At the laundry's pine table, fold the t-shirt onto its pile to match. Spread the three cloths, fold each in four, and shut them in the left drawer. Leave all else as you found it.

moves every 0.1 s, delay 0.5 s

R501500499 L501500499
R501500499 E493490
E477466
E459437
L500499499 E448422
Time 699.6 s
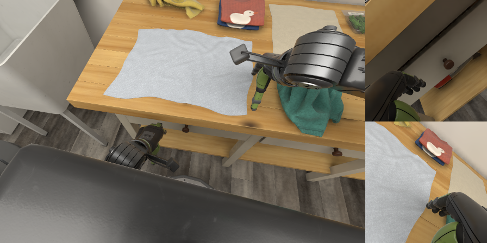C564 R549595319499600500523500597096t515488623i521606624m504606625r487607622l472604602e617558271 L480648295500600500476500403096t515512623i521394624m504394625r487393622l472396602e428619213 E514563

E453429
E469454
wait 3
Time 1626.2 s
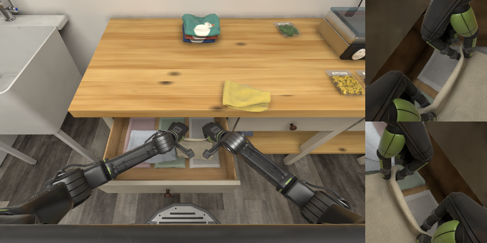C557 R529684343500598517450485585000t515536624i516556625m507543569r490542560l479539555e588621255 L499684343500599517451514414000t516464624i516443625m506456569r490459561l479460555e426620269 E500556

Rr500500502l500500502 Lm500500502
hold
Rr500499501l501500501
hold
hold
hold
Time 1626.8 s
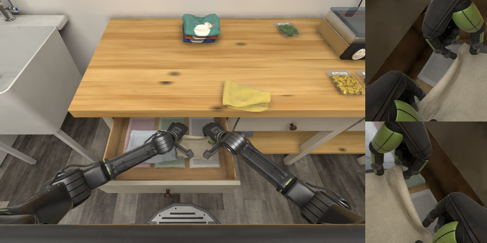C557 R529684343500598517449485585013t515527624i515567625m507544574r490541565l478539559e588621255 L499684343499599517451515414013t515473624i516433625m506457573r490460566l479461559e426620269 E500556

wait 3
R499500500 L500500500501500500500
R499500502501500500500 L500500502502500500500
R499499505503500500500 L500499505503500500500
R500498506504500500500 L500499506503500500500
R500498505504500500500 L499498505504500500500
R500497503504500500500 L500497503504500500500
R499496501 L500495500
R499494500 L500494499
R500491500 L500492500
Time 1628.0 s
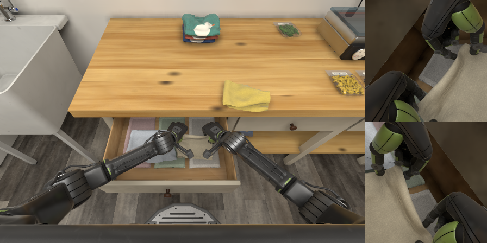C557 R529684345500598519449483585013t515527624i515566625m507544574r490540566l479539560e587621255 L499684344499598519451517415013t515473624i516433625m506457574r490460566l479461559e426620269 E500556

R500490499 L500491500
R500491499 L500490499
R500491499 L499491499
R500493499 L499493499
R500495499 L500495499
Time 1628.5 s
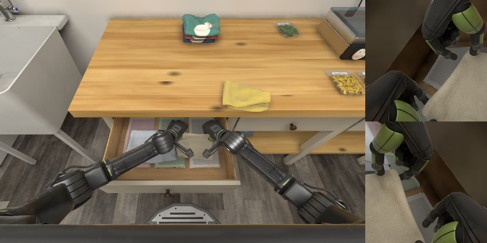C557 R529682347500597524449479584013t515527624i515566625m507544574r490540566l479539560e586622255 L499682346499597524451520416013t515473624i516433625m506457574r490460566l479461559e426620269 E500556

hold
hold
hold
R499498493t500488500i500512500 L500498493t500508500i499492500
R499496486498500500500t500479500i500521500 L501496486499500499500
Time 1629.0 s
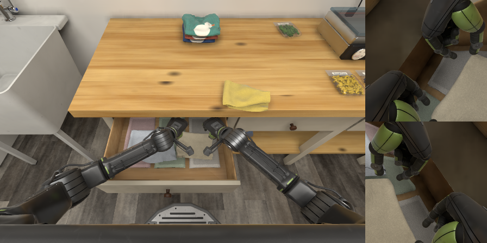C557 R529677347500597524449479584013t515527624i515566625m507544574r490540566l479539560e588621255 L499677347499597524451520415013t515473624i516433625m506457574r490460566l479461559e425619270 E500556

R499492478497500500500 L501492478497500500500t500507500e493498499
R499488472496500500500 L501488472495500500500
R499485467495500500500 L500484468494500500500i500499500
R499482467494500500500e514494495 L500482467494500500500
R500478471493500500500 L500479471494500500500
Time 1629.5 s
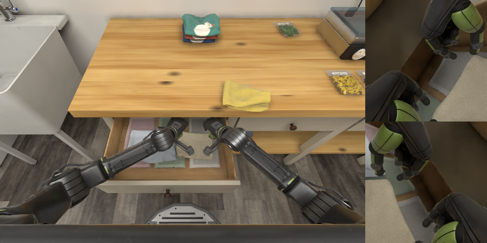C557 R529676345500597524449479584023t515521624i515573626m507544574r490540566l479539560e589621253 L499676345500597524451520415019t515477624i515429625m506457574r490460566l479461560e424620268 E500556

R501477476493500500500 L499477476494500500500
R501475482495500500500 L498474483495501500500
R501472486496500499500 L498472487496501500500
R502468490 L497469490e496491512
R503465491498500500500 L496465492498500500500e495489514
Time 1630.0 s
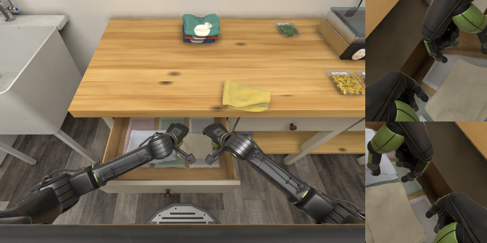C557 R529669332499599516450486585044t515506624i515587625m507544574r490540566l479539560e595619248 L500669331500599516451514414026t515482624i515425625m506457574r490460566l479461560e419619266 E500556

R503462492 L494462494
R503461494499500500500 L492461495
R503463496498500500500 L491462496499500500500
R504465497498501500500 L491465498
R505465499498504500500 L487466499501500499500
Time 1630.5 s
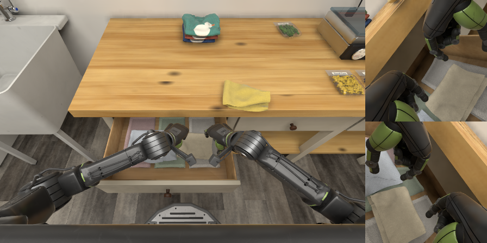C557 R529655322500600508450493586044t515506624i515587625m507544574r490540566l479539560e601615248 L499655322500600508450507413026t515482624i515425625m506457574r490460566l479461560e414617267 E500556

R505465500498506500500 L482466499503499497500
R504465502498507500500 L476467500505499496500
R505466503498508500500 L473468500505499497500
R506470505498508500500 L471472501505499497500
R507475506498508500500 L471476501505499496500
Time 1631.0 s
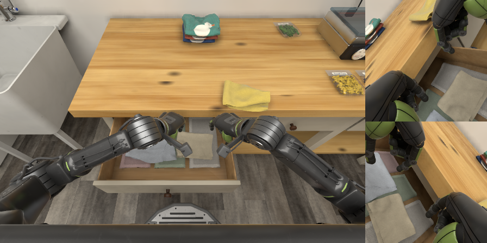C557 R531635320500600505450495587044t515506624i515587625m507544574r490540566l479539560e605610254 L494635320501600506451506413026t515482624i515425625m506457574r490460566l479461560e411612273 E500556

R507482507499509500500 L473484500505499496500
R507487509499511500500 L475490500505499497500e472483482
R508491513499514500500 L477494501506499497500
R508493519500516500500 L477496502506500497500
R509495525500516500500 L478497502506500497500
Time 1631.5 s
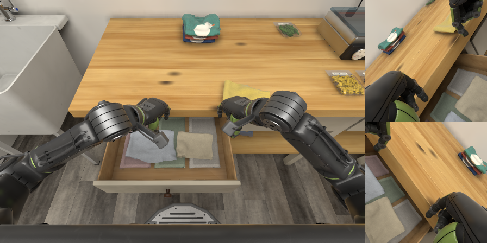C557 R535617321500600502462498593044t515506624i515587625m507544574r490540566l479539560e602607265 L482617321506599514453515413026t515482624i515425625m506457574r490460566l479461560e399604271 E500556

R510496530500516499500 L479497502506500497500
R510496534501516499500 L480498503506500497500
R510497537501516500500 L480499503506500497500
R510498536500514500500 L482500503506500497500
R509499532500512500500 L486500502505500498500
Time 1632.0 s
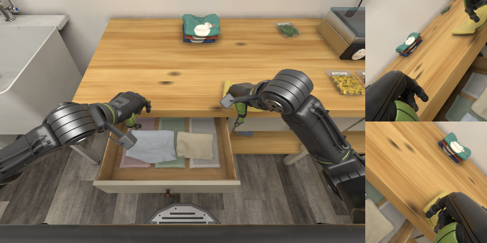C557 R539610328499600500484500599044t515506624i515587625m507544574r490540566l479539560e598605273 L469612323512596524455527415026t515482624i515425625m506457574r490460566l479461560e384595259 E500556

R507500523501509500500 L490500501503500498500
R504500515501506500500 L494500500502500499500
R502499507 L497500499
hold
hold
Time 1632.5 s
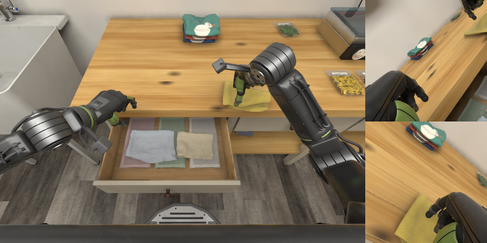C557 R544608347500600499513501599044t515506624i515587625m507544574r490540566l479539560e591602282 L458610325518592534457538418026t515482624i515425625m506457574r490460566l479461560e374585246 E500556

hold
R501502499
R502504500
R503506501500499500500
R503508501500498500500
R503510502
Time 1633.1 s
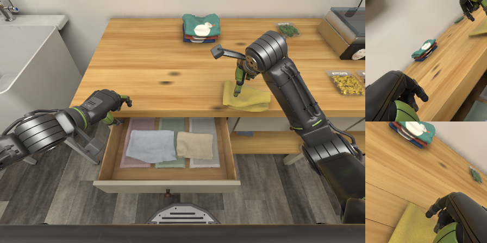C557 R546608355500600500522500598044t515506624i515587625m507544574r490540566l479539560e588600286 L455610326519591537458542420026t515482624i515425625m506457574r490460566l479461560e372582243 E500556

R504512502500498500500
R503512501
R502512499500499500500
R501512499501499500500
R500512499
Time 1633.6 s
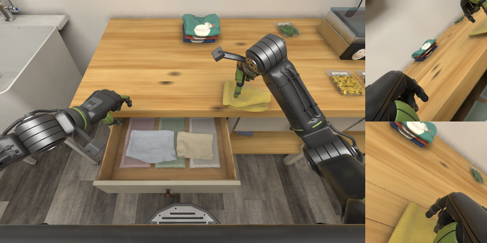C557 R547610356500600500521500598044t515506624i515587625m507544574r490540566l479539560e589601284 L455610326519591537458542420026t515482624i515425625m506457574r490460566l479461560e372582243 E500556

R500511499
R500509499
R500507499
R500505498
hold
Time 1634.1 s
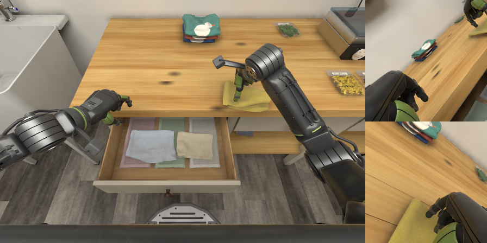C557 R548617357500600500518500598044t515506624i515587625m507544574r490540566l479539560e591603281 L455610326519591537458542420026t515482624i515425625m506457574r490460566l479461560e372582243 E500556

hold
R501502499
hold
hold
R499502499499499500500
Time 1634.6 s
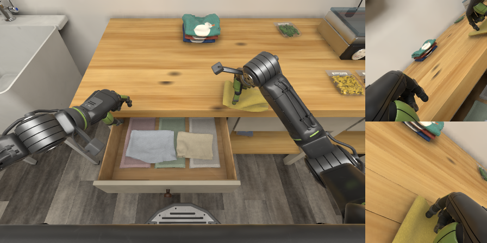C557 R548621357500600501518499598045t515506624i515587625m507544574r490540566l479539560e591605280 L455610326519591537458542420026t515482624i515425625m506457574r490460566l479461560e372582243 E500556

R497502500499498500500
R494502501499497500500
R491502502499496500500
R489502503500495500500i501500501
R488502504500494501500
R488502504499494501500
R488502503499494500500t500502500
R488502502499493500500t500508500i501494500m500500499r500500499l500500499
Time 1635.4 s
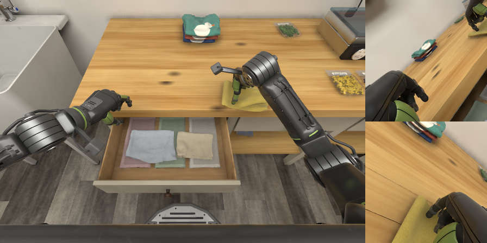C557 R547621358500600500516500599045t515506624i514587625m507544574r490540566l479539560e590605280 L455610326519591537458542420026t515482624i515425625m506457574r490460566l479461560e372582243 E500556

R489503502499493500500t501516499i502486499m500500497r500500497l500500497
R490503502499494500500t501521498i502480498
R490503501499494500500t501514498i502485498m500500497r500500497l501500497e495496507
R490502501499493500500t500508499i501491499m500500497r500500497
R491502500499493501500i500497500m500500497r500500497l501501498
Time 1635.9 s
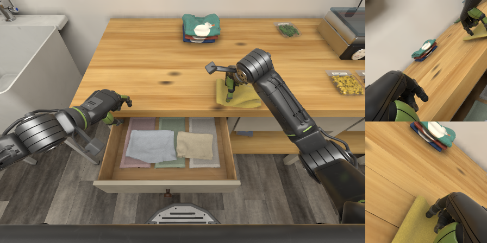C557 R540621360500600501505499600044t515507624i514588626m507544574r490540566l479539559e587604283 L455610326519591537458542420026t515482624i515425625m506457574r490460566l479461560e372582243 E500556

R490502500500492501500t500500501i500500501m500500497r500500497l500500498
R490502500500491500500m500500497r500501498l500501498
R491502500500491500500i500501501m500500499l500501499
R491502499499490500500m500500501r499501501l500500501
R492502499499490500500i500502501m500500503r499500502l500499502
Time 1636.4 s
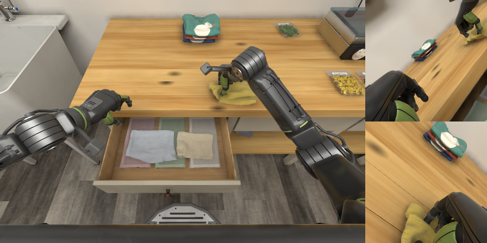C557 R535621362501600500495500600015t516527623i516569624m507544570r490540562l479539556e586603285 L455610326519591537458542420026t515482624i515425625m506457574r490460566l479461560e372582243 E500556

R492502499499490500500r500500503l500499503
R492502499500491501500t500500501m500500503
R492503500500491501500r500500502
R492503500499490500500m500500502l501500501
R492502499499490500500t500501500r500500501
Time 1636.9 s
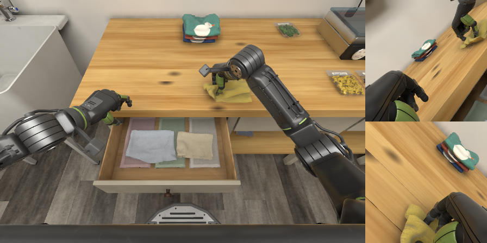C557 R531621363500600501480499598014t515526623i516568624m507544567r490541559l479541554e585602286 L455610326519591537458542420026t515482624i515425625m506457574r490460566l479461560e372582243 E500556

R493503499500490500500r500500501l500500501
R494503499500490500500m499500501
R494503499499490500500r500500501l500500501
R494503499499491500500m500500501
R494503498500492500500
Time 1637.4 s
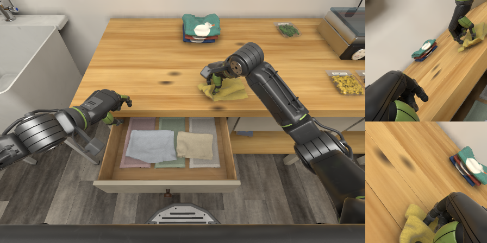C557 R527620364500600500463499593015t515526624i516568625m507544571r490540563l479540557e584601288 L455610326519591537458542420026t515482624i515425625m506457574r490460566l479461560e372582243 E500556

R495503498500493500500
R497503498499494500500
R498503498499496500500
hold
hold
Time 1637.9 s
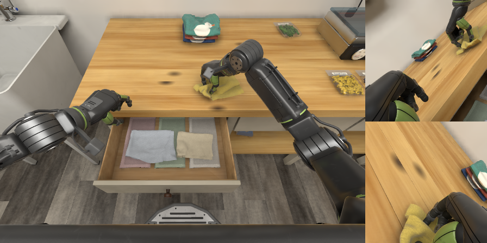C557 R523620364500600500448500585015t515526624i516568625m506544572r490540564l478539558e584599289 L455610326519591537458542420026t515482624i515425625m506457574r490460566l479461560e372582243 E500556

hold
R499503498499498500500
R497503498499496500500
R496503498500494500500
R495502498500492500500
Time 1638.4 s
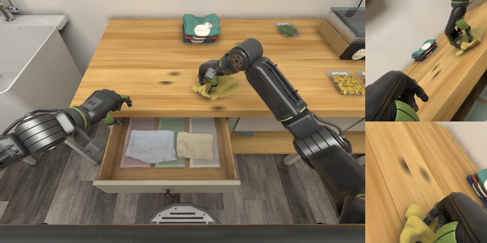C557 R522620364500600501441499581015t515526624i516568625m507544572r490540565l479539558e584599290 L455610326519591537458542420026t515482624i515425625m506457574r490460566l479461560e372582243 E500556

R494502498499491500500
R493502498499490500500
R492502497500489500500
R493502496500489500500
R493502496500489500500
R494502496499489499500i499501500
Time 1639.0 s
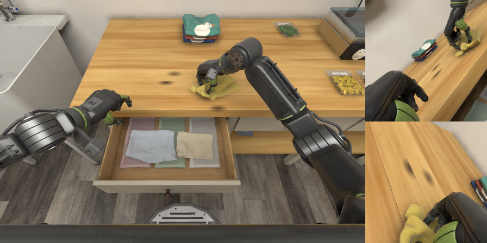C557 R521620364500600501435499576015t515526624i516568625m507544572r490540565l479539558e583598291 L455610326519591537458542420026t515482624i515425625m506457574r490460566l479461560e372582243 E500556

R494502496499489499500
R494502496500489500500
R494502495500489500500
R495502495499489500500
R495502495499489500500
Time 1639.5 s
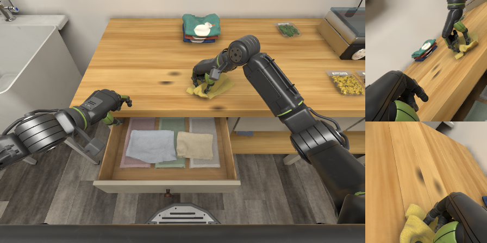C557 R517620364499600501422499563015t515526624i516568625m507544572r490540565l479539558e581597292 L455610326519591537458542420026t515482624i515425625m506457574r490460566l479461560e372582243 E500556

R495502495500489500500
R495502494500489500500
R495502494500489500500
R495502494500489500500
R496502494499489500500
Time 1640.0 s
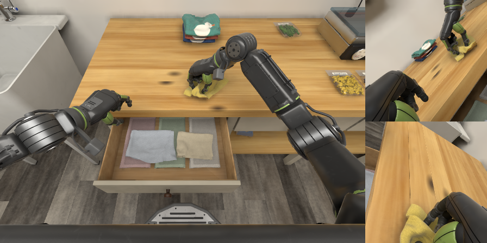C557 R514620362500600500412500547015t515526624i515568625m507544572r490540565l479539558e579595294 L455610326519591537458542420026t515482624i515425625m506457574r490460566l479461560e372582243 E500556

R496502493499489500500
R496502492500489500500
R495502491500489500500
R496502491500489500500
R497502491500489500500
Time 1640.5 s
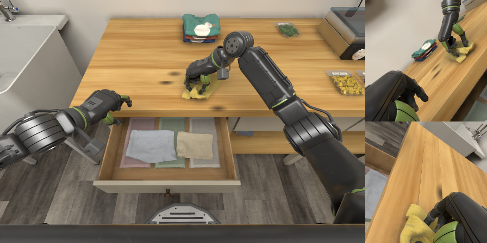C557 R511620361500600501404500529015t515526624i515568625m507544572r490540565l479539558e577594296 L455610326519591537458542420026t515482624i515425625m506457574r490460566l479461560e372582243 E500556

R497502490499489499500
R498502489499489499500
R498502489500490500500
R499502488500492500500
R499502488500495500500
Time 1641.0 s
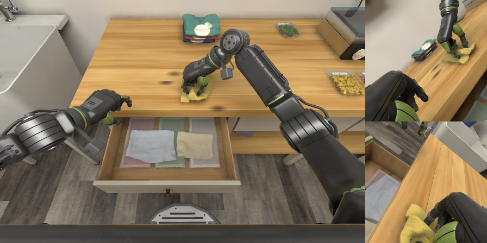C557 R509620358499600500400499510015t515526624i515568625m507544572r490540565l479539558e574592298 L455610326519591537458542420026t515482624i515425625m506457574r490460566l479461560e372582243 E500556

R500502488
R500502488499498500500
R500502490
R500502493
R501502495500499499500
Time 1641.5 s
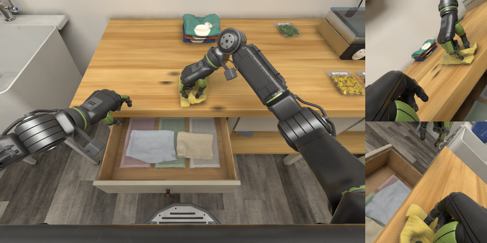C557 R508621353500600500400500493015t515526624i515568625m507544572r490540565l479539558e573592298 L455610326519591537458542420026t515482624i515425625m506457574r490460566l479461560e372582243 E500556

hold
hold
hold
hold
hold
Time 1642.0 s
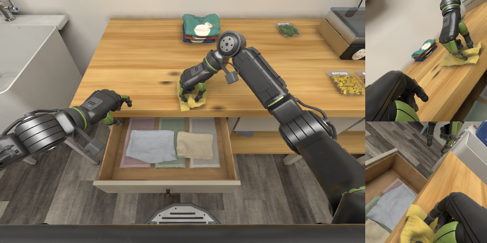C557 R507620349499600500401499490015t515526624i515568625m507544572r490540565l479539558e574593297 L455610326519591537458542420026t515482624i515425625m506457574r490460566l479461560e372582243 E500556

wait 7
R501502497500501500500
R501502495500502500500
R501502493500503500500
R501502492500504500500
R502502491500505499500
R502502491500505499500
R501502493
R501502495499502500500
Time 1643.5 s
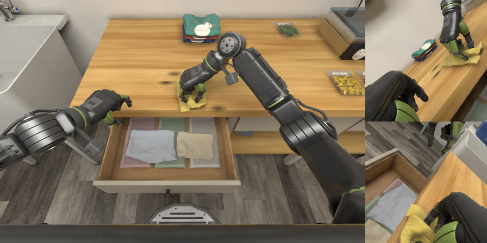C557 R507620348500600500400500491015t515527624i515569625m507544573r490540565l479539558e575594296 L455610326519591537458542420026t515482624i515425625m506457574r490460566l479461560e372582243 E500556

hold
hold
hold
R501497497
R501491497
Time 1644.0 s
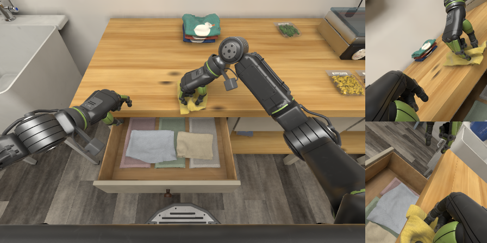C557 R507620345500600501400500498015t515527624i515569625m507544573r490540565l479539558e578596294 L455610326519591537458542420026t515482624i515425625m506457574r490460566l479461560e372582243 E500556

R501483498
R501478499501501500500
R501479499501504502500t500493500i500504500m500500502r500500502l500500501
R503485498501507504500t500481500i500516500
R507491495501512506500t500481500i500517500r500500501
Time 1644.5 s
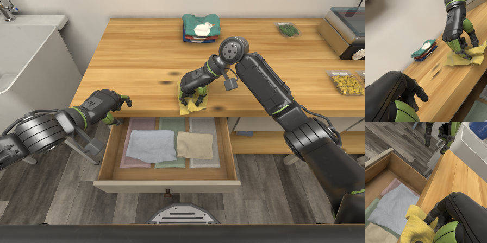C557 R507620345500600499400500499015t515527624i515569625m507544573r490540565l479539558e578596294 L455610326519591537458542420026t515482624i515425625m506457574r490460566l479461560e372582243 E500556

R512494493502516507500i500512500e519508486
R516496492503517508500
R518497491503517508500
R518498489502517508500
R518498489502517508500
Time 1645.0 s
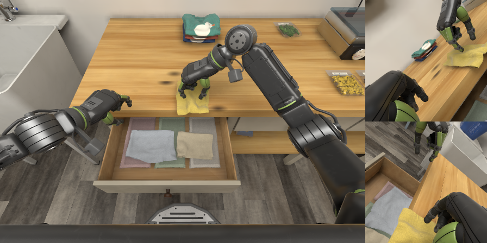C557 R508610345496600501400496507032t515515625i515580625m507544574r490540566l478539559e579594295 L455610326519591537458542420026t515482624i515425625m506457574r490460566l479461560e372582243 E500556

R516499490503517508500
R514500491504517508500
R512501491505516508500
R511502491507516508500
R510502490508516508500
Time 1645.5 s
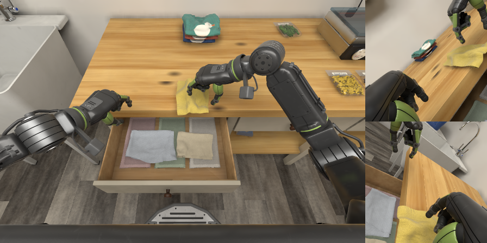C557 R517608340482598509410480539044t515506624i515587625m507544574r490540566l478539559e594602280 L455610326519591537458542420026t515482624i515425625m506457574r490460566l479461560e372582243 E500556

R509502490508515507500
R508502491508515507500
R506503492508515508500e487523468
R505504492507514507500
R504504493506512505500
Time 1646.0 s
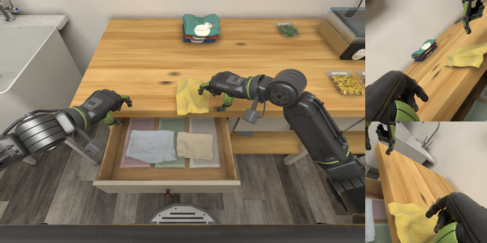C557 R522608337473593524428464559044t515506624i515587625m507544574r490540566l478539559e601607267 L455610326519591537458542420026t515482624i515425625m506457574r490460566l479461560e372582243 E500556

R503502495505509504500
R502502496503506502500
R502501497501503501500
hold
hold
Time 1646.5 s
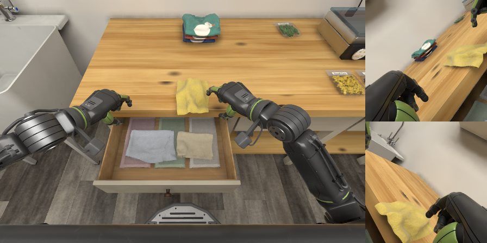C557 R526609334470585544452447570044t515506624i515587625m507544574r490540566l478539559e598618248 L455610326519591537458542420026t515482624i515425625m506457574r490460566l479461560e372582243 E500556

hold
R500501498t500506500i500494500 L503501499501500499500t500502500i500497500
R499501497 L506501499
R499501495501500500500t500505500i500494500 L511501500501500499500t500502500i500498500
R500501494t500504500i500495500 L515500500502500499500
R500501494501500501500 L519501500503500499500
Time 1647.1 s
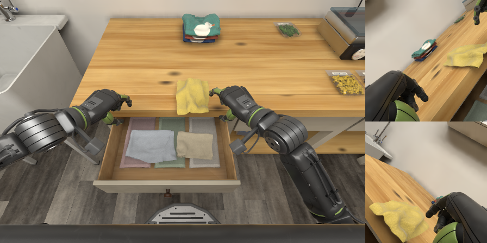C557 R527609333471582549459443571044t515506624i515587625m507544574r490540566l478539559e594622241 L455610326519591537458542420026t515482624i515425625m506457574r490460566l479461560e372582243 E500556

R500502494501501501500t500503500 L521502500503500499500
R500503494t501507499i501492499m500500499r500500499 L522502501503500499500
R500503495t500502500i500500501m499500500r500499500 L522503501503500499500
R499503496501500500500i500502500r500499500 L521503501503500498500
R499504496501501501500r500500501 L520503501503500498500
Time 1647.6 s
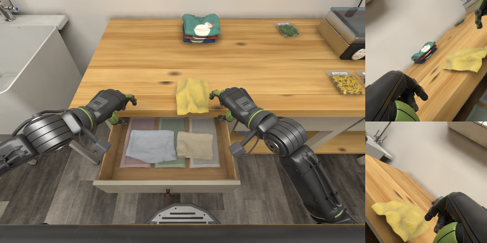C557 R526609332471582550459442571034t515512624i515580625m507544574r490540566l478539559e593622239 L460610327521590539458544420029t515484624i515422625m506457574r490460566l479461560e375588245 E500556

R499505497501501501500t500499500i500501500 L520504501503500499500
R500505497 L520504501503500499500
R500505498501500500500m501500500 L520504501503500498500
R500505498501501500500 L519504501503500498500
R499505498501501501500 L519505501503500499500
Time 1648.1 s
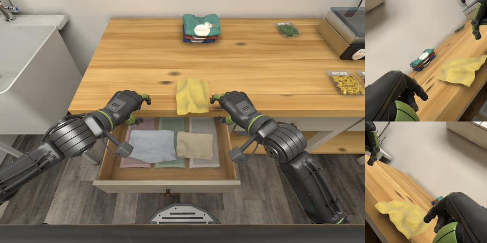C557 R526610330471581551460441570028t515517624i515577626m506544574r490540566l478539559e592623235 L471611328523587544459549423030t515484624i515422625m506457574r490460566l479461560e385601250 E500556

R499505499 L519505501503500499500
R498506500501500500500 L519506501503500498500
R495508500502500500500 L520508501503500498500e519511503
R491509501502500501500 L521512500503500498500e520512501
R488511503 L521514499503500498500e521513498
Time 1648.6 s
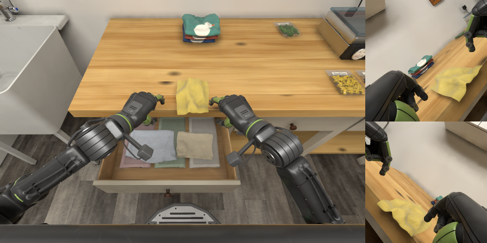C557 R526613329471580553461440570030t515516624i515578626m506544574r490540567l478539559e591623232 L482613330526584548461555426030t515484624i515422625m506457574r490460566l479461560e396611252 E500556

R487511506501500501500 L519515500503500498500e520512496
R487509507 L516513502503500499500e517509497
R491507508501500500500 L510510505503500499500e512505500
R495506510501500500500 L505506508e507502505
R498504512 L501503512501500499500e504499511
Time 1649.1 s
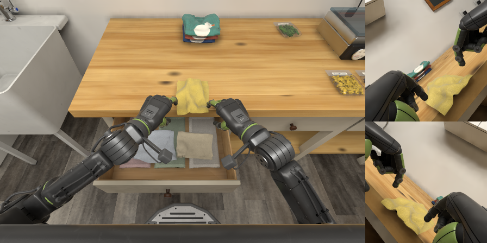C557 R523617330470578555463437569030t515516624i515578626m507544574r490540567l478539559e587626229 L494617331528580553463560429030t515484624i515422625m506457574r490460566l479461560e408620251 E500556

R499502513 L500502514e502497514
R500501510 L499500512e502497514
R500500507 L499500508e501497511
Le501498508
hold
